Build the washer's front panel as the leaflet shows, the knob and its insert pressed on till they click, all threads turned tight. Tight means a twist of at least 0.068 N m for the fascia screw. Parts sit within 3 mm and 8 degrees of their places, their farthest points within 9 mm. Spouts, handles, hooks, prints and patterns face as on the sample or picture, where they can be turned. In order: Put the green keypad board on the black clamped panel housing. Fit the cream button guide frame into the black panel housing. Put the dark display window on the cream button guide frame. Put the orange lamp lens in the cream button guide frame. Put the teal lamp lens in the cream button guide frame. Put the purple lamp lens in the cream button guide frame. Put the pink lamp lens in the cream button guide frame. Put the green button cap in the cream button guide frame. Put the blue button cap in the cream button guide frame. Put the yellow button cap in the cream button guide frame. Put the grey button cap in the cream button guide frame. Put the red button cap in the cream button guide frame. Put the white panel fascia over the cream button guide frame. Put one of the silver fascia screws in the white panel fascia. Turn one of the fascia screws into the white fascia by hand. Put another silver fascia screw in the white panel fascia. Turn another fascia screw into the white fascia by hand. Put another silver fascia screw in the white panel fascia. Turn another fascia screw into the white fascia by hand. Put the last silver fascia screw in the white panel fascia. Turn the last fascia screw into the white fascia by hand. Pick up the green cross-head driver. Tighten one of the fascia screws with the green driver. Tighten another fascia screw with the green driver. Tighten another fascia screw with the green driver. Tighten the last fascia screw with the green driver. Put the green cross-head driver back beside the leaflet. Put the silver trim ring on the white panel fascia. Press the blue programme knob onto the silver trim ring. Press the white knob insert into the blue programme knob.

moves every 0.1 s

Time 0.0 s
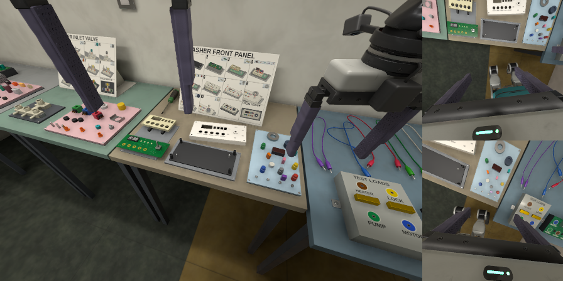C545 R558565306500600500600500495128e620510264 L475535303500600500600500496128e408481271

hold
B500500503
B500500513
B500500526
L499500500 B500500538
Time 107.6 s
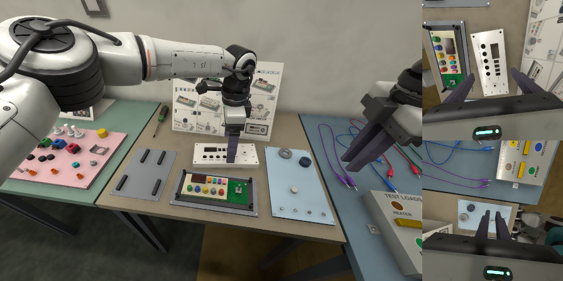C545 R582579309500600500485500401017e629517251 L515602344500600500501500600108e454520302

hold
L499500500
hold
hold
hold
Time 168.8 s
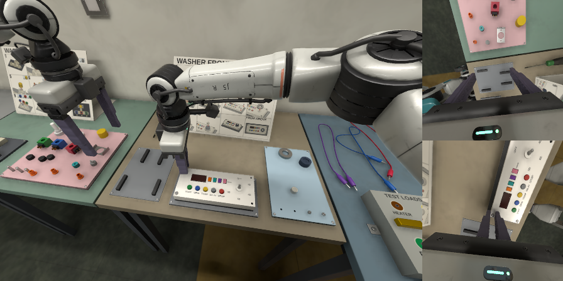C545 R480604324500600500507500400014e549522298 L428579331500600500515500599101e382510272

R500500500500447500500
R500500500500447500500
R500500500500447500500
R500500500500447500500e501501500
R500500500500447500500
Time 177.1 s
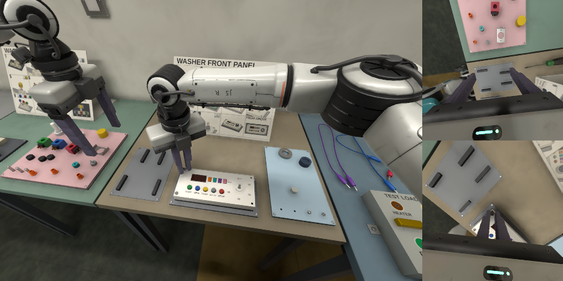C545 R480604324500600500582500557014e551529299 L428579331500600500515500599101e382510272

R500500500500469499500
R500500500500489500500
hold
R500500500500500500487
hold
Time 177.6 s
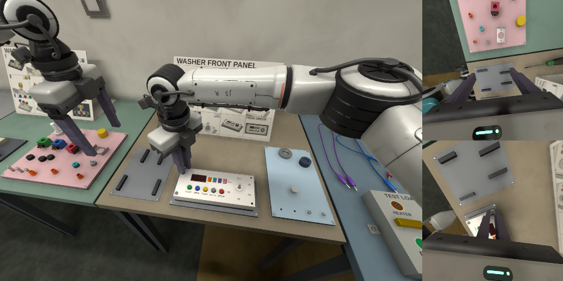C545 R480604324500600500563500578014e551530299 L428579331500600500515500599101e382510272

hold
hold
hold
hold
R501500501500522500500
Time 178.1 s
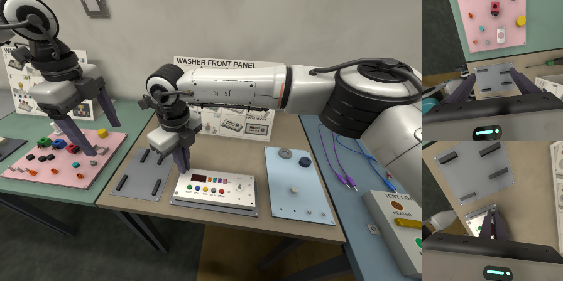C545 R480604324500600500563500578007e551530299 L428579331500600500515500599101e382510272

R501500501500545500500
R501500501500553500500e500492499
R501500501500553500500
R501500501500554499500
R501500501500554499500
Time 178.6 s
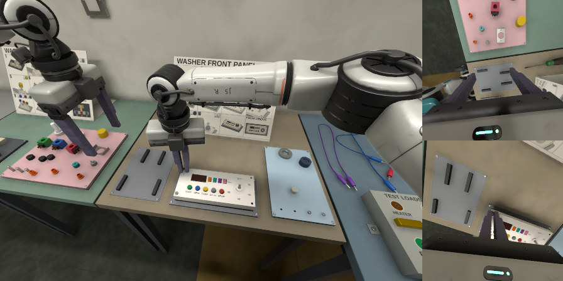C545 R480604324500600500600500497007e551527299 L428579331500600500515500599101e382510272

R501501501501554499500
R502501501501554500500
R502501501500554500500
R502501501500554500500
R502501501500554499500
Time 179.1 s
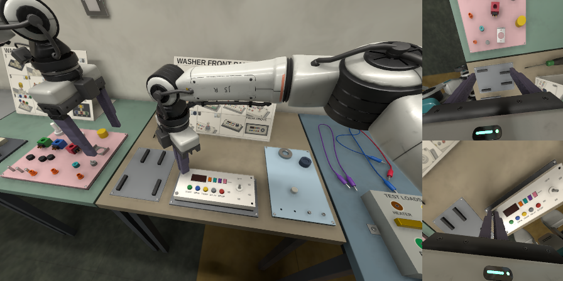C545 R480604324499600500560500420007e550525298 L428579331500600500515500599101e382510272

R502501501500554499500
R502501501500554499500e496492498
R502501500500554499500
R502501500500554500500
R502501500500554500500
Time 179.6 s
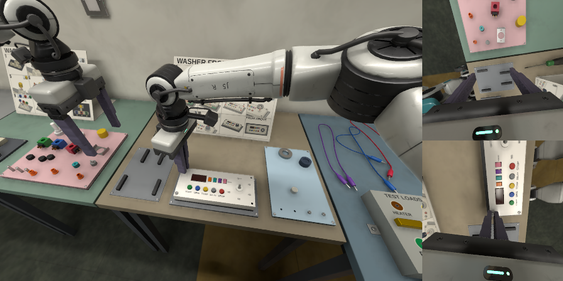C545 R480604324499600500455500411007e549521298 L428579331500600500515500599101e382510272

R502501500500554499500
R502501500499554499500e495491497
R502501500500554499500
R502501499500553499500
R502501499500553500500
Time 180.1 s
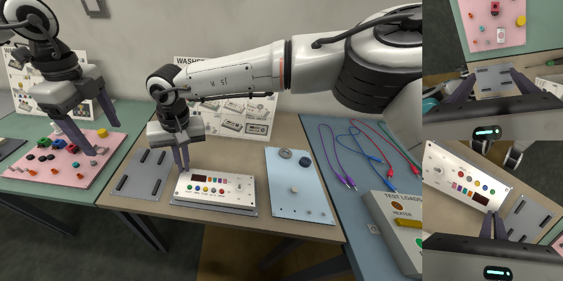C545 R480604324500600500401500489007e547517296 L428579331500600500515500599101e382510272

R502501499500554500500
R501501499499554499500
R501501499499554499500
R501501499500554499500
R501501500500553500500e492488494
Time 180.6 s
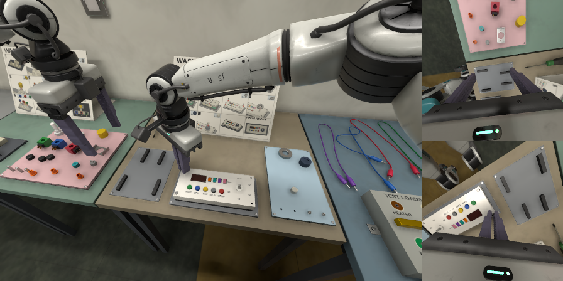C545 R480604324500600500438500579007e545512294 L428579331500600500515500599101e382510272

R501501500500553500500
R501501500500549499500
R501501500500531499500
hold
hold
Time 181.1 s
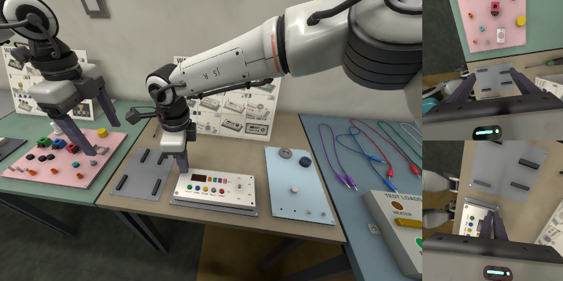C545 R480604324500600500501500600007e542508292 L428579331500600500515500599101e382510272

R500501500500500500500
R500501500500500500510
R500501500500500500507
hold
hold
R500499500
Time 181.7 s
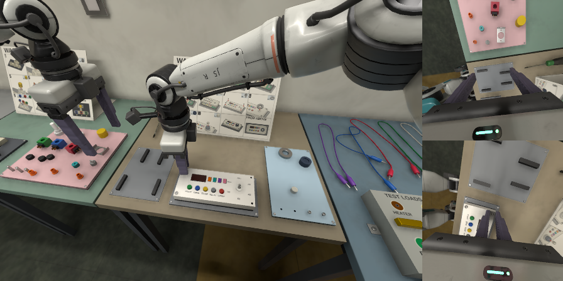C545 R480604324500600500501500600015e542508292 L428579331500600500515500599101e382510272

R500494500
R502487500500499500500
R510483496500493500500
R521483492500485500500
R529488490500475500500
